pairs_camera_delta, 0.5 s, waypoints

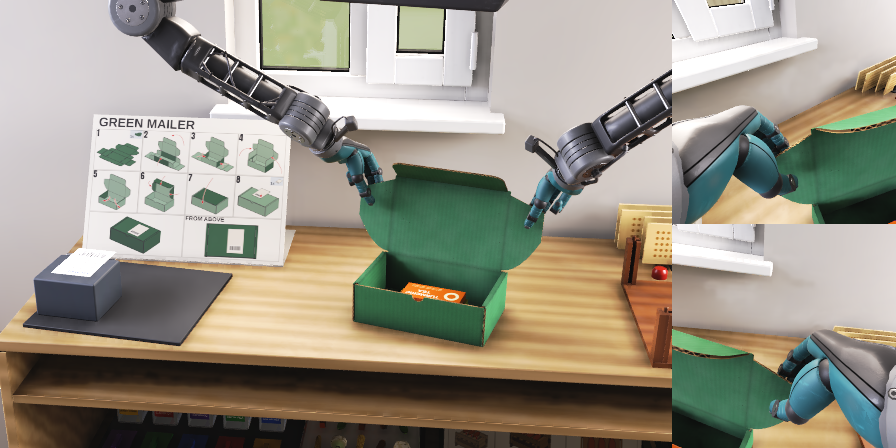R 355 -12 1821, -39 77 50, 39 -36 85, 19, tips 15 27 124, 24 62 126, 6 61 126, -10 40 66. L 70 -56 1925, 40 89 22, -35 37 -86, 21, tips 15 -29 125, 23 -66 125, 6 -63 125, -10 -41 66. Base. Camera 867, 1 -92 -38

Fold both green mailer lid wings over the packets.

R: position x=+0 y=+0 z=+0 grip=-19 thumb thumb_x=+0 thumb_y=+9 thumb_z=+0 index index_x=+0 index_y=-12 index_z=+0 middle middle_x=+0 middle_y=-10 middle_z=-1 ring ring_x=+0 ring_y=+1 ring_z=-1 | L: position x=+0 y=+0 z=+0 rotation rx=+0.0 ry=+0.0 rz=+0.1 grip=-17 thumb thumb_x=+0 thumb_y=-9 thumb_z=+0 index index_x=+0 index_y=+9 index_z=+0 middle middle_x=+0 middle_y=+10 middle_z=+0 ring ring_x=+0 ring_y=+0 ring_z=+0 | base forward=+0 left=+0 turn_left=+0.0
